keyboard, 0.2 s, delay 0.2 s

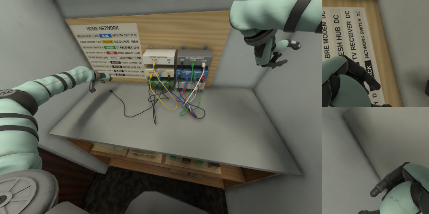R 364 152 323, 99 7 8, -7 100 -1, 16, tips 13 20 105, 13 59 106, 6 37 62. L -397 403 630, -39 73 55, -81 0 -58, 16, tips 13 -19 104, 13 -59 105, 5 -36 63. Base. Head 18 37. Camera 501, -5 74 67, 100 6 0

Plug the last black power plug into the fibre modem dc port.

R> x1 L> a1 f14 x1
